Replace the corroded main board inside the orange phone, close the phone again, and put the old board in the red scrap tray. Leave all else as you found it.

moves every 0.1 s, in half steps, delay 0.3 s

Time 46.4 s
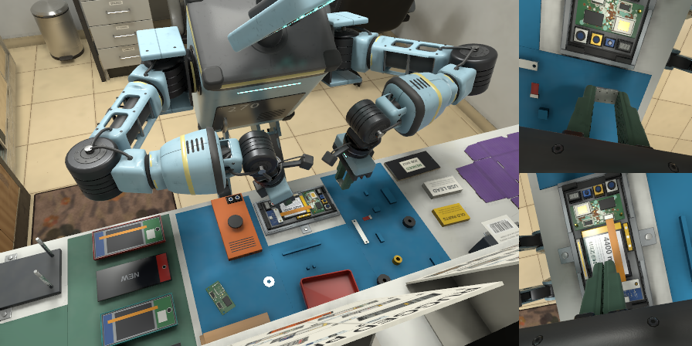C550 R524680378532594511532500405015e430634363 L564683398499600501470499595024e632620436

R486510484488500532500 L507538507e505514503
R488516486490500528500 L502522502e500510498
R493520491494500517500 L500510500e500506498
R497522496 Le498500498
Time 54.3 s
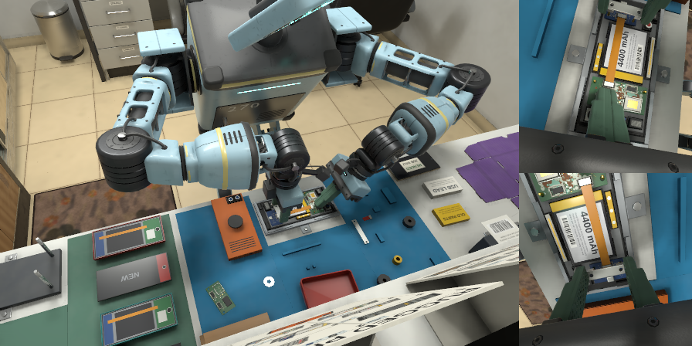C550 R520685373500600500532500405042e444627362 L544688382445582482470501596000e636637438

R493488495
R481476493
R454476486
R425484480e425488510
R408494476
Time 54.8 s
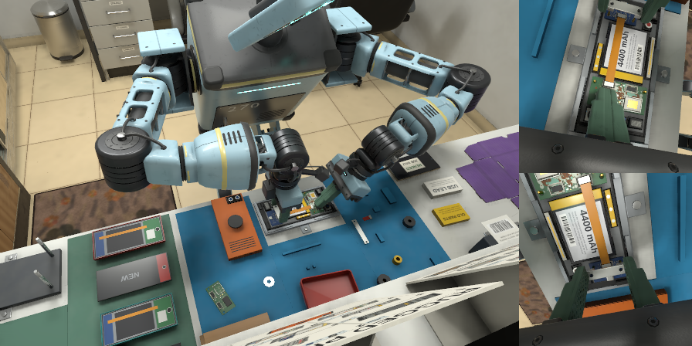C550 R519683373500600500532500405042e442626363 L544688382445582482470501596000e636637438

R404498475
R401502473
R403506473
R410520476e420516533
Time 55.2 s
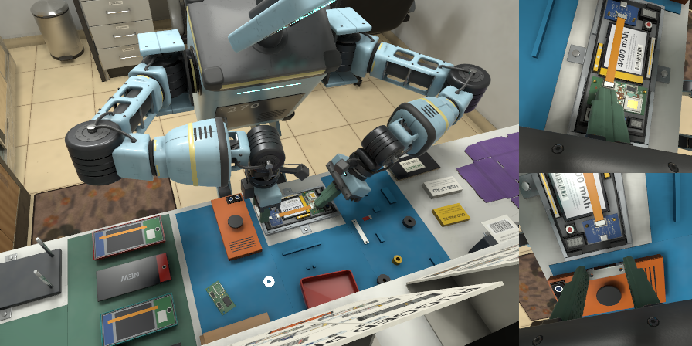C550 R503680369501600500532499405042e423626366 L544688382445582482470501596000e636637438

R420536479e430516534
R445548485
R473550492
R491538495
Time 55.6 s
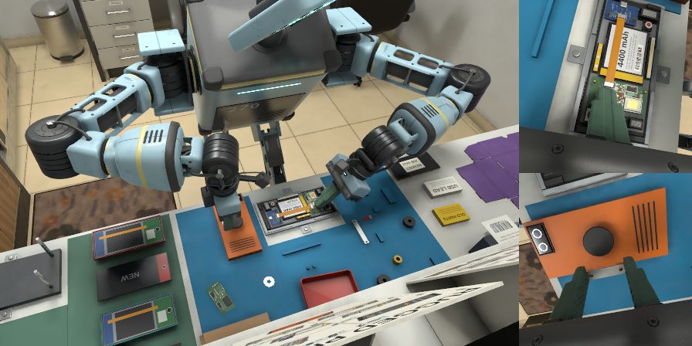C550 R483683364501600500532499405042e404630373 L544688382445582482470501596000e636637438

R497524496
R500510498
hold
hold
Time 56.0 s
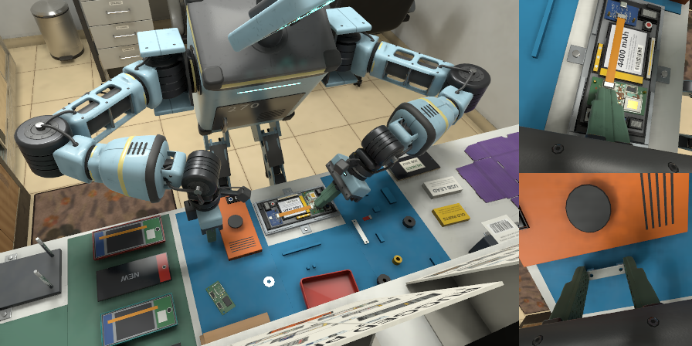C550 R477692362500600500532500405042e401633374 L544688382445582482470501596000e636637438

R500502498
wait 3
R500502498500500500510
R500502498500500500506
hold
hold
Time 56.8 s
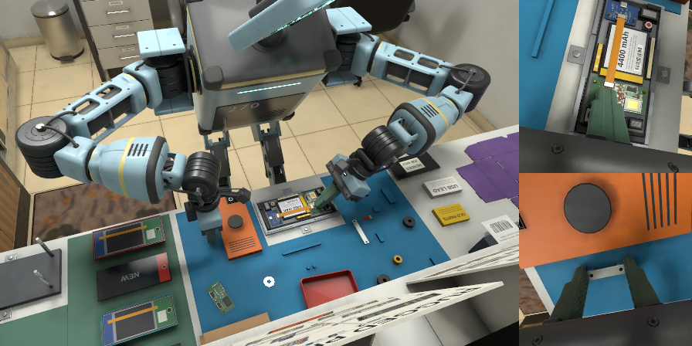C550 R477692362500600500532500405043e401633374 L544688382445582482470501596000e636637438

R500496498
R500482498
R506466499
R523450503
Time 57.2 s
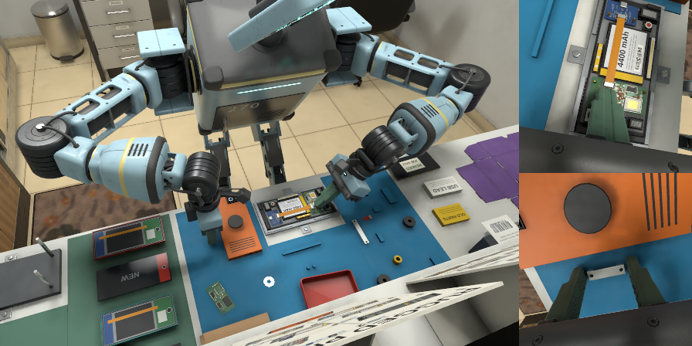C550 R477692362500600500532500405048e401633374 L544688382445582482470501596000e636637438

R546448508500500500468
R569464515
R586482520e582474466
R592494522
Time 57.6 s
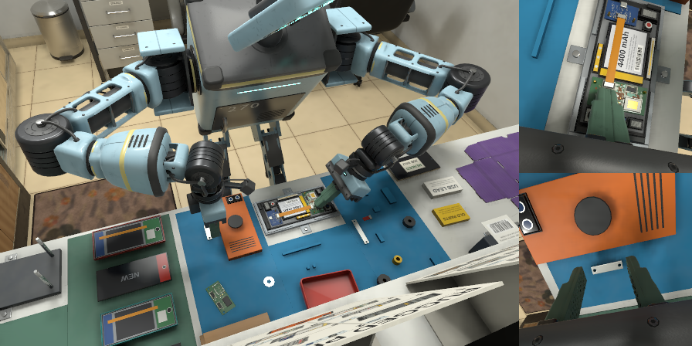C550 R482682363500600499532499405047e406629372 L544688382445582482470501596000e636637438

R594498523
R592502524
R592502522
R594502521e600492490
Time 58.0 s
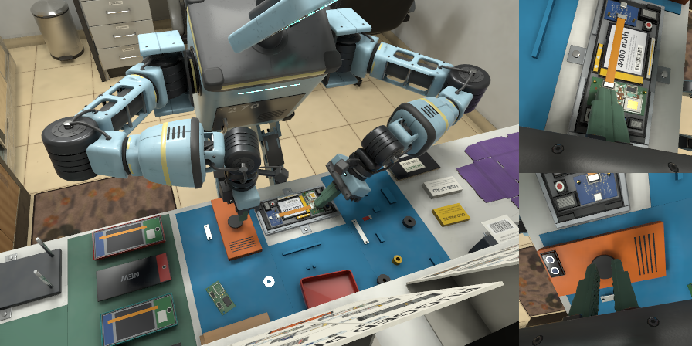C550 R502679369500600499532499405016e425625365 L544688382445582482470501596000e636637438

R590506522e592496495
R579516519e585502500
R560524514
R533524506
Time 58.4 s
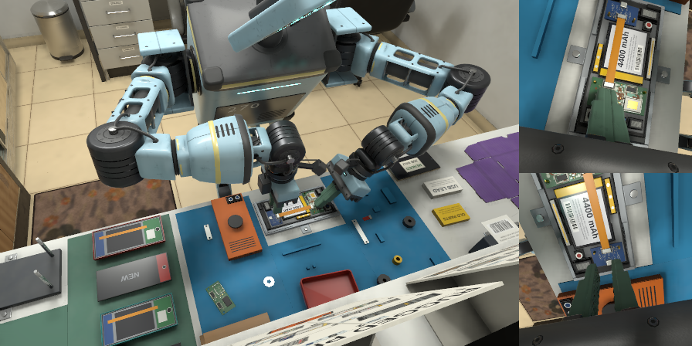C550 R522680374500600499532500405016e446624363 L544688382445582482470501596000e636637438

R510522501
R500512498
hold
hold
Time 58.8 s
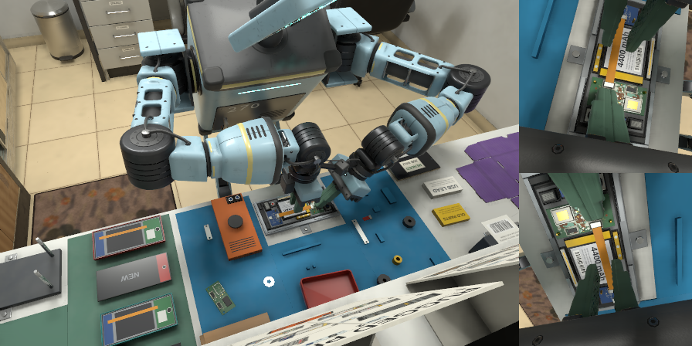C550 R531685376500600500532500405016e455627363 L544688382445582482470501596000e636637438

R500502498
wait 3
R498506498
R497512496
R497514496
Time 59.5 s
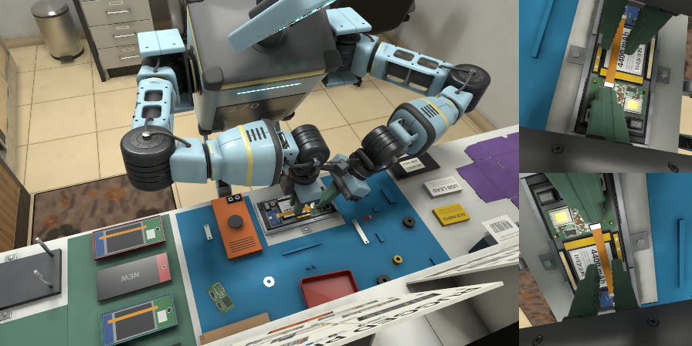C550 R530685376500600499532499405016e454627363 L544688382445582482470501596000e636637438

R500514498
R500512498
R500508498
R500504498
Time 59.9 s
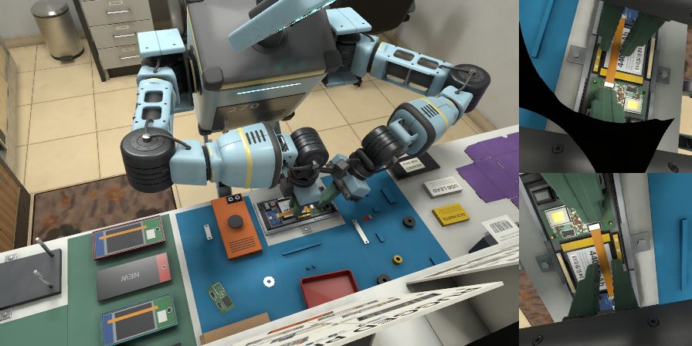C550 R530687376500600499532499405016e454628363 L544688382445582482470501596000e636637438

hold
hold
R500502498502500502484
hold
R500504498500500500500
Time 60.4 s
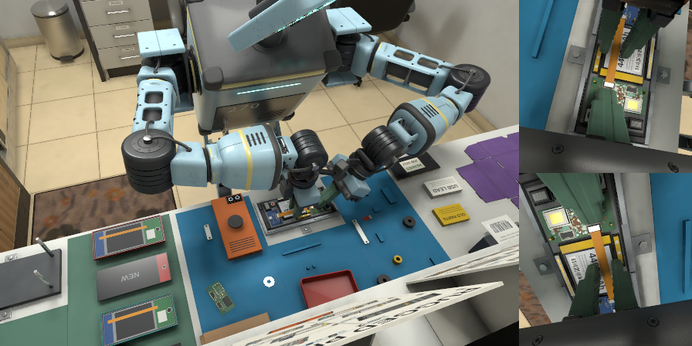C550 R530688376500600499532499405016e454629363 L544688382445582482470501596000e636637438

hold
hold
hold
R500500498
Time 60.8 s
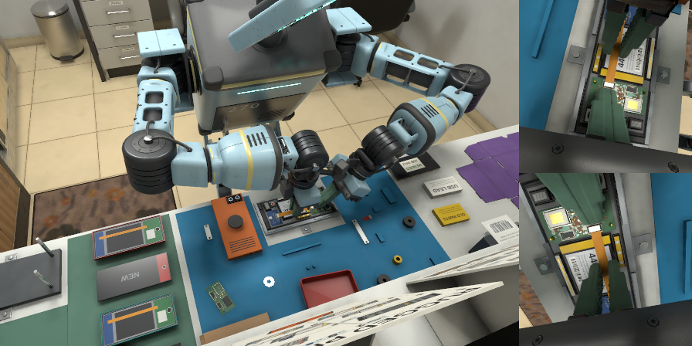C550 R530688376500600500532500405009e455629363 L544688382445582482470501596000e636637438

R500496498
R500492498
R500490498
R498492498
R499494496
R500498498
hold
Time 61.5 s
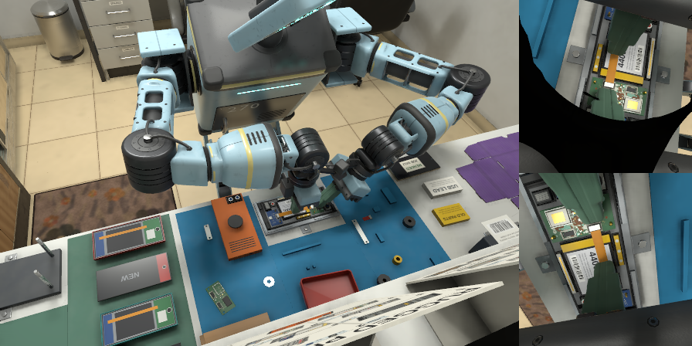C550 R530687376500600500532500405000e454628363 L544688382445582482470501596000e636637438

L500500498500500500500
R499502496
hold
hold
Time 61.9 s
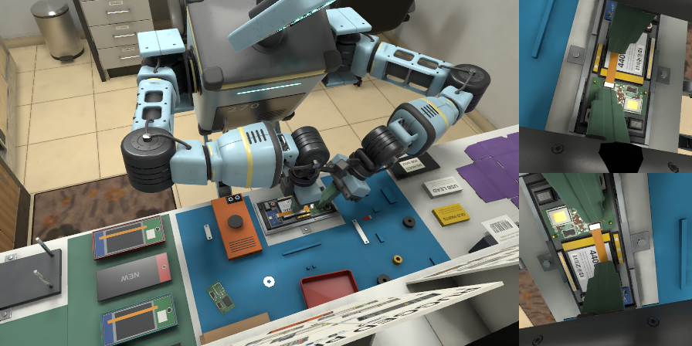C550 R530686376500600500532500405000e454628363 L544688382445582483470501596000e636637438

hold
R500500500 L500502500
R500496500 L500498500
R498484500500500498500 L500488500
R494474499503500492500 L502480502
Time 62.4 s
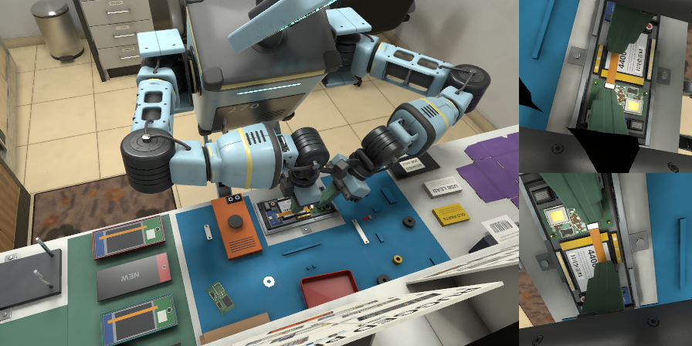C550 R530686376500600500532500405000e454628363 L543688381445582482470501596000e636637438

R487474496506500483500 L505480503502500500500
R481482495509500475516 L506490503
R477492493510500470500 L504504499
R477500493510500470500 L500512500
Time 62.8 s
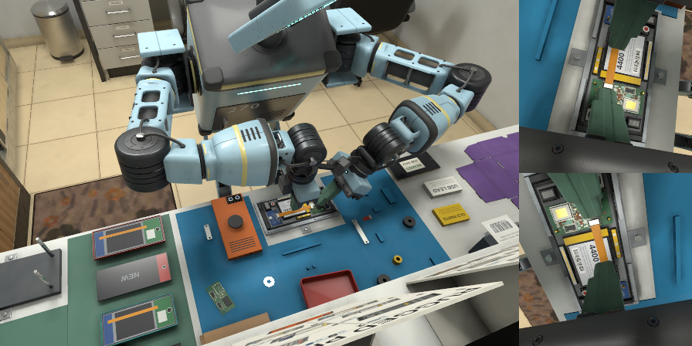C550 R529682375506600502532500405000e449627363 L544684382445582483470500596000e636636439

R479508495510500472500 L500510500
R486514498507500479500
R492520499505500489500
R498520500
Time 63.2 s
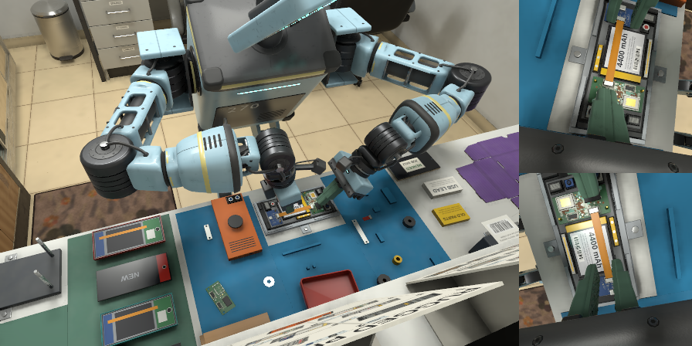C550 R524681374528596509532500405016e432634363 L545686382445582483470500596000e637637439

L500500500
hold
hold
hold
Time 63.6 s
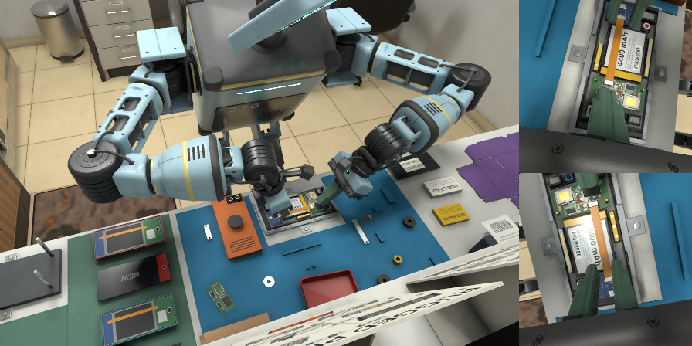C550 R523685374532594511532500405016e429638363 L545686382445582483470500596000e637637439

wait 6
R500500502
hold
hold
R500506500 L498506500
R500510500e498500500 L498512500
R500514500e498500500 L498512500
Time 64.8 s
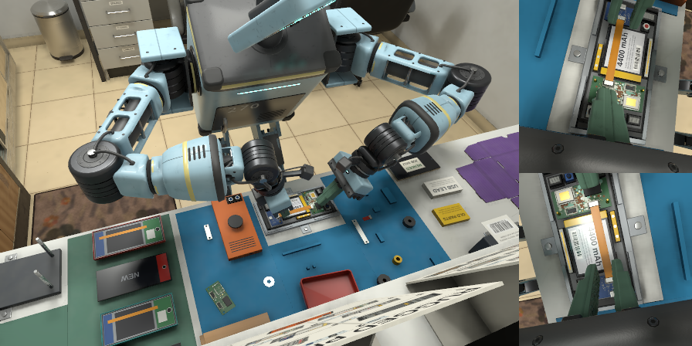C550 R523685374532594511532500405016e429638363 L545686382445582483470500596000e637637439

R500512498 L500508500
R500512500 L500510500
R500508500500500498500 L498514498
L494518499
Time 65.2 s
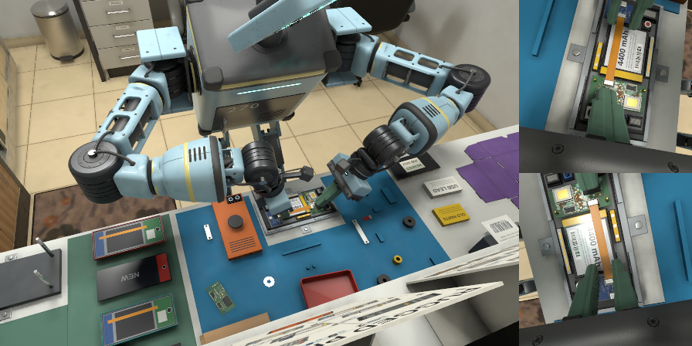C550 R523687374532594511532500405016e429638363 L544688382445582483470500596000e637637439

L490520497
L490522497
R500502498500498500484
hold
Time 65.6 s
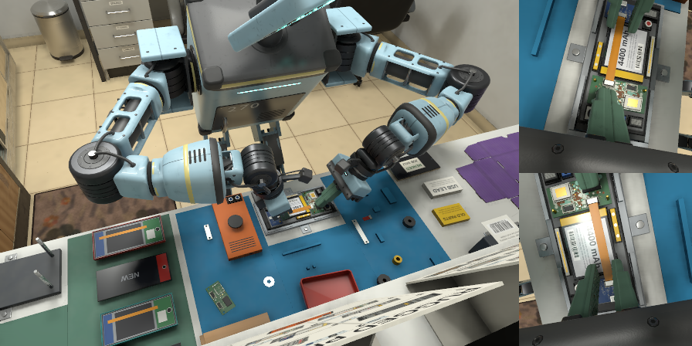C550 R523688374533594511532500405016e428639363 L544688382445582482470501595000e636638439

hold
hold
hold
hold
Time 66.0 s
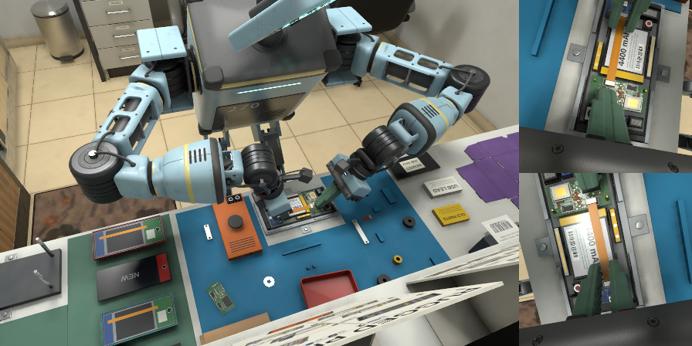C550 R523688374533594511533499406009e428639363 L544688382445582482470501595000e636638438

R498500498
R498496498
R498492498
R498492500
R500488498
R499488496
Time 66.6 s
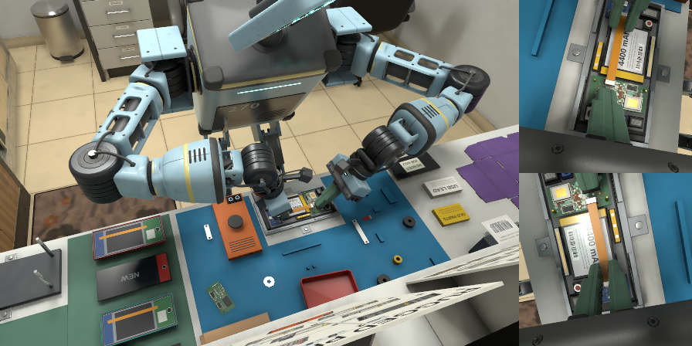C550 R523687374533594511533499405009e428639363 L544688382445582483470501595000e636638438

R499492496
hold
hold
hold
